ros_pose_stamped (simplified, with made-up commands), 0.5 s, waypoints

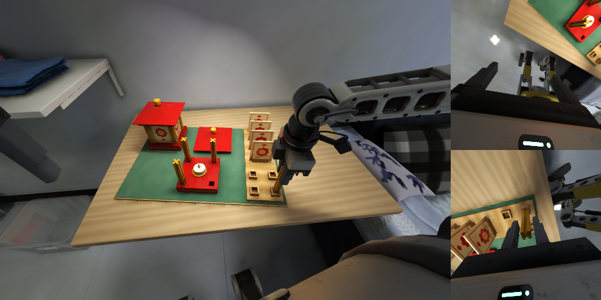R 306 -256 878, 0 0 -100, -93 38 0, 29. L 287 186 1089, 0 0 -100, 0 -100 0, 110. Base. Head -19 46. Camera 116 -27 1235, 66 -23 -72, -33 -94 0
right_pose: {position: {x: 0.3057, y: -0.2564, z: 0.8775}, orientation: {x: 0.557, y: -0.830, z: 0.001, w: 0.001}}
right_gripper: {position: 0.0286}
left_pose: {position: {x: 0.2871, y: 0.1858, z: 1.0893}, orientation: {x: 1.000, y: 0.001, z: 0.000, w: 0.001}}
left_gripper: {position: 0.1100}
base: {forward: 0.0000, left: 0.0000, turn_left: 0.000}
head: {pan: -0.338, tilt: 0.799}

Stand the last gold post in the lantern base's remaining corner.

right_pose: {position: {x: 0.3060, y: -0.2564, z: 0.8721}, orientation: {x: 0.557, y: -0.830, z: 0.002, w: 0.000}}
right_gripper: {position: 0.0000}
left_pose: {position: {x: 0.2870, y: 0.1858, z: 1.0892}, orientation: {x: 1.000, y: 0.001, z: 0.000, w: 0.001}}
base: {forward: -0.0001, left: 0.0000, turn_left: 0.000}
